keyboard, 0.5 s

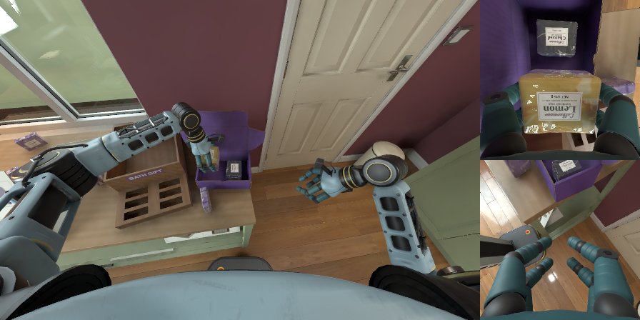R 222 497 241, -48 85 22, 42 0 91, 22, tips 19 -19 131, 19 19 131, -19 19 131, -19 -19 131. L -121 528 376, 17 98 -1, 2 -1 -100, 77, tips 19 46 131, 19 -47 131, -19 -48 131, -19 46 131. Base. Head 0 54. Camera 1477, 0 82 58, 100 0 0

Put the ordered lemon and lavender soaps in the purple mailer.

R> x1 L> d3 f71 w3 x15
